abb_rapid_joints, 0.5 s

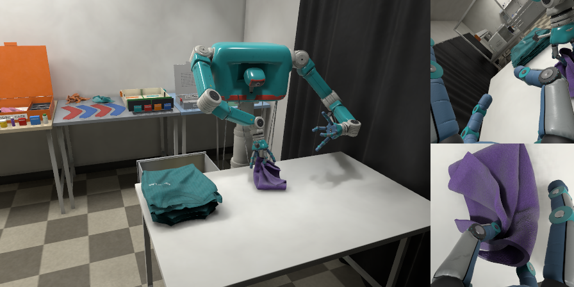R joints 60 10 -103 90 29 -65 -86, 341 24 883, 37 15 -92, -85 -33 -40, 2, tips 0 -7 124, 76 0 122, 0 9 123, -75 0 122. L joints 8 44 -16 82 138 -70 -10, 416 264 1081, 22 -98 0, -98 -22 -1, 45, tips 0 29 123, 96 0 108, 0 -29 123, -95 0 110. Torso joints 656. Base. Camera 1773 -472 1615, -91 15 -39, 15 99 3
T_ROB_R: MoveAbsJ [59.8,10.1,-102.8,90.3,29.4,-64.8,-86.4], vmax, fine, tool0;
T_ROB_R: g_MoveTo 2.2;
T_ROB_R: Set_thumb [0.0,-6.7,124.2];
T_ROB_R: Set_index [76.0,0.0,122.0];
T_ROB_R: Set_middle [0.0,9.0,123.5];
T_ROB_R: Set_ring [-75.1,0.0,121.8];
T_ROB_L: MoveAbsJ [7.8,43.7,-15.9,81.9,138.4,-69.8,-10.4], vmax, fine, tool0;
T_ROB_L: g_MoveTo 45.1;
T_ROB_L: Set_thumb [0.0,29.3,123.0];
T_ROB_L: Set_index [96.3,0.0,108.4];
T_ROB_L: Set_middle [0.0,-29.2,123.0];
T_ROB_L: Set_ring [-94.5,0.0,110.1];
Set_torso [656.2];
Set_base [0.0,0.0,0.0];

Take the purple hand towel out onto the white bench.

T_ROB_R: MoveAbsJ [54.8,9.3,-105.7,92.2,20.3,-68.8,-78.5], vmax, fine, tool0;
T_ROB_R: g_MoveTo 0.0;
T_ROB_R: Set_thumb [0.0,20.4,103.5];
T_ROB_R: Set_index [76.8,0.0,121.5];
T_ROB_R: Set_middle [0.0,-26.1,93.7];
T_ROB_R: Set_ring [-75.7,0.0,121.9];
T_ROB_L: g_MoveTo 45.2;
T_ROB_L: Set_thumb [0.0,28.4,122.7];
T_ROB_L: Set_index [96.7,0.0,108.0];
T_ROB_L: Set_middle [0.0,-29.5,123.0];
T_ROB_L: Set_ring [-97.3,0.0,107.3];
Set_base [-0.1,0.0,0.0];
